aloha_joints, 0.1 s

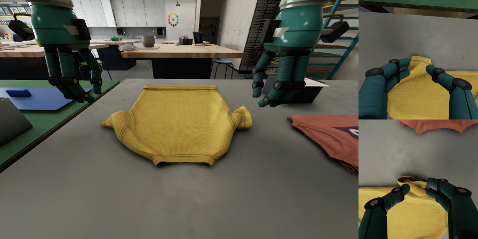R joints 97 68 -81 114 91 -79 -112, 445 -190 87, 0 0 -100, -100 1 0, 30, tips 0 -24 145, 12 23 146, -12 22 147. L joints 99 70 -83 111 -87 78 62, 459 209 90, 0 0 -100, 100 -2 0, 30, tips 0 23 145, 12 -23 146, -12 -23 146. Torso joints 442. Base. Head 0 35. Camera 193 0 198, 82 0 -57, 0 -100 0
[1.734, 1.221, -1.457, 1.940, -1.513, 1.354, 1.076, 0.23, 0.000, 0.023, 0.145, 0.012, -0.023, 0.146, -0.012, -0.023, 0.146, 1.701, 1.189, -1.409, 1.991, 1.595, -1.379, -1.960, 0.23, 0.000, -0.024, 0.145, 0.012, 0.023, 0.146, -0.012, 0.022, 0.147, 0.442, 0.000, 0.000, 0.000, 0.001, 0.611]

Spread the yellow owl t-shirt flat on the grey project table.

[1.716, 1.198, -1.464, 1.949, -1.540, 1.337, 1.107, 0.20, 0.000, 0.022, 0.145, 0.012, -0.021, 0.146, -0.012, -0.023, 0.146, 1.682, 1.174, -1.418, 2.020, 1.566, -1.363, -1.917, 0.20, 0.000, -0.022, 0.145, 0.012, 0.022, 0.146, -0.012, 0.022, 0.147, 0.442, 0.000, 0.000, 0.000, 0.001, 0.611]
